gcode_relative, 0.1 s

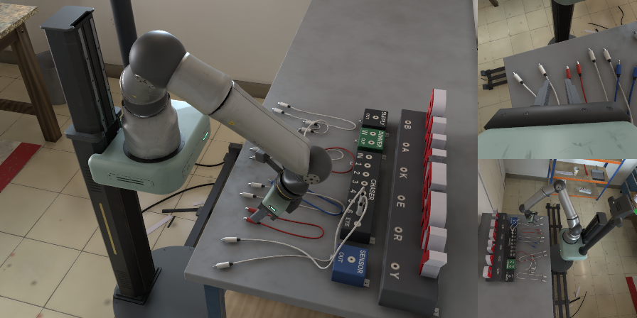R 375 -159 907, -52 11 -85, 19 98 0, 30. Base. Camera 589 -947 1764, -24 72 -65, 96 28 -4

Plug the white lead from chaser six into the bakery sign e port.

G91 G1 X-10.9 Y-11.3 Z-8.1 A0.3 B2.9 C1.1 S29.7
